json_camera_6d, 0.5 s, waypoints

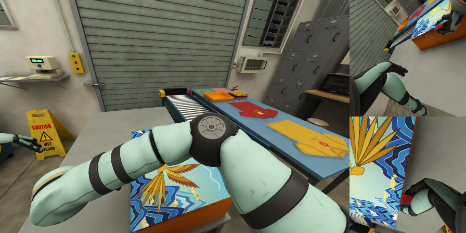R -168 165 413, 26 -37 89, -21 88 42, 13, tips 12 26 104, 18 53 106, 3 52 105. L -454 127 334, -4 87 49, -42 43 -80, 81, tips 12 11 103, 18 -89 104, 3 -89 105. Base. Head -9 14. Camera 502, 4 -87 -48
{"right": {"position": [-0.168, 0.165, 0.413], "rotation": [0.943, 0.299, -0.149, -0.212, 0.880, 0.424], "gripper": 0.013, "thumb": [0.012, 0.026, 0.104], "index": [0.018, 0.053, 0.106], "middle": [0.003, 0.052, 0.105]}, "left": {"position": [-0.454, 0.127, 0.334], "rotation": [0.907, 0.235, -0.348, -0.418, 0.427, -0.802], "gripper": 0.081, "thumb": [0.012, 0.011, 0.103], "index": [0.018, -0.089, 0.104], "middle": [0.003, -0.089, 0.105]}, "base": [0.000, 0.000, 0.000], "head": [-0.151, 0.248]}

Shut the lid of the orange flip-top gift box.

{"right": {"position": [-0.169, 0.172, 0.417], "rotation": [0.947, 0.281, -0.158, -0.190, 0.881, 0.433], "gripper": 0.013, "thumb": [0.012, 0.026, 0.105], "index": [0.018, 0.052, 0.106], "middle": [0.004, 0.051, 0.105]}, "left": {"position": [-0.455, 0.126, 0.334], "rotation": [0.907, 0.236, -0.348, -0.418, 0.428, -0.801], "gripper": 0.081, "thumb": [0.012, 0.010, 0.103], "index": [0.018, -0.089, 0.104], "middle": [0.003, -0.089, 0.105]}, "base": [0.000, 0.000, 0.000], "head": [-0.151, 0.248]}
